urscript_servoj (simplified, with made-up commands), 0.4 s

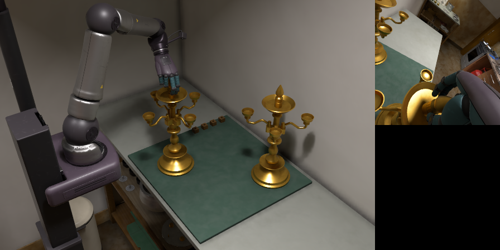R joints -19 26 13 91 -32 91 140, 464 111 400, 0 0 -100, -18 -98 0, 31, tips 15 23 125, 23 68 125, 6 69 125, -10 41 59, -22 40 54. Torso joints 892. Base. Camera -222 -1135 1258, 42 69 -59, 84 -53 -3
servoj([-0.3251, 0.4528, 0.2338, 1.5876, -0.5622, 1.5878, 2.4394])
rq_move(173)
set_thumb([0.015, 0.023, 0.125])
set_index([0.023, 0.068, 0.125])
set_middle([0.006, 0.069, 0.125])
set_ring([-0.010, 0.041, 0.059])
set_little([-0.022, 0.040, 0.054])
set_torso([0.892])
set_base([0.000, 0.000, 0.0000])

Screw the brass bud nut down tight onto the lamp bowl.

servoj([-0.2258, 0.1747, 0.3155, 1.9595, -0.8419, 0.9728, 1.7279])
rq_move(175)
set_thumb([0.015, 0.024, 0.125])
set_index([0.023, 0.069, 0.125])
set_ring([-0.010, 0.040, 0.065])
set_little([-0.021, 0.040, 0.058])
set_base([0.000, 0.000, 0.0002])
